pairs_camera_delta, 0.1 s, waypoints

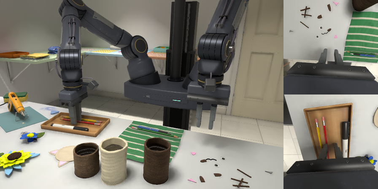R -247 93 789, -1 95 32, -27 31 -91, 22. L 188 87 627, -1 95 32, -92 -13 36, 24. Base. Camera 1105, 1 -95 -32

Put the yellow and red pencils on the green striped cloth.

R: position x=+8 y=-8 z=+16 rotation rx=-0.6 ry=+0.1 rz=-0.1 | L: position x=+1 y=+0 z=+0 rotation rx=-0.1 ry=+0.0 rz=+0.0 | base forward=+0 left=+0 turn_left=+0.0
